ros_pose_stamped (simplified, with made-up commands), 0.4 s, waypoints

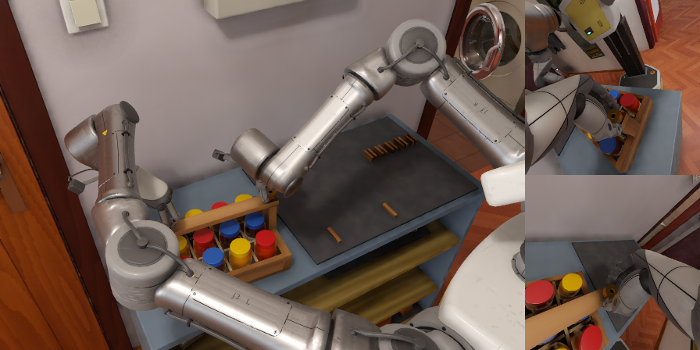R 592 24 175, 0 0 -100, 38 -93 0, 28, tips 15 27 134, 26 71 136, 6 72 135, -12 46 60. L 670 290 175, -1 0 -100, 81 59 -1, 27, tips 15 -27 134, 26 -70 136, 6 -70 135, -11 -47 60. Base. Camera 18 555 944, 55 -49 -68, -65 -76 2
right_pose: {position: {x: 0.5916, y: 0.0237, z: 0.1753}, orientation: {x: 0.981, y: 0.192, z: 0.001, w: 0.001}}
right_gripper: {position: 0.0277}
right_thumb: {thumb_x: 0.0147, thumb_y: 0.0273, thumb_z: 0.1342}
right_index: {index_x: 0.0261, index_y: 0.0706, index_z: 0.1358}
right_middle: {middle_x: 0.0065, middle_y: 0.0718, middle_z: 0.1351}
right_ring: {ring_x: -0.0116, ring_y: 0.0463, ring_z: 0.0600}
left_pose: {position: {x: 0.6699, y: 0.2896, z: 0.1746}, orientation: {x: -0.454, y: -0.891, z: 0.001, w: 0.003}}
left_gripper: {position: 0.0268}
left_thumb: {thumb_x: 0.0147, thumb_y: -0.0270, thumb_z: 0.1345}
left_index: {index_x: 0.0263, index_y: -0.0699, index_z: 0.1362}
left_middle: {middle_x: 0.0065, middle_y: -0.0701, middle_z: 0.1352}
left_ring: {ring_x: -0.0108, ring_y: -0.0470, ring_z: 0.0601}
base: {forward: 0.0000, left: 0.0000, turn_left: 0.000}

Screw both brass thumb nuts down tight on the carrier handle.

right_pose: {position: {x: 0.5915, y: 0.0240, z: 0.1750}, orientation: {x: 0.863, y: 0.505, z: 0.002, w: 0.000}}
right_gripper: {position: 0.0392}
right_thumb: {thumb_x: 0.0137, thumb_y: 0.0228, thumb_z: 0.1338}
right_index: {index_x: 0.0261, index_y: 0.0781, index_z: 0.1358}
right_middle: {middle_x: 0.0065, middle_y: 0.0775, middle_z: 0.1351}
right_ring: {ring_x: -0.0106, ring_y: 0.0433, ring_z: 0.0670}
left_pose: {position: {x: 0.6702, y: 0.2899, z: 0.1746}, orientation: {x: -0.125, y: -0.992, z: 0.000, w: -0.002}}
left_gripper: {position: 0.0416}
left_thumb: {thumb_x: 0.0135, thumb_y: -0.0228, thumb_z: 0.1345}
left_index: {index_x: 0.0254, index_y: -0.0804, index_z: 0.1353}
left_middle: {middle_x: 0.0066, middle_y: -0.0803, middle_z: 0.1355}
left_ring: {ring_x: -0.0108, ring_y: -0.0460, ring_z: 0.0651}
base: {forward: -0.0001, left: 0.0000, turn_left: 0.001}
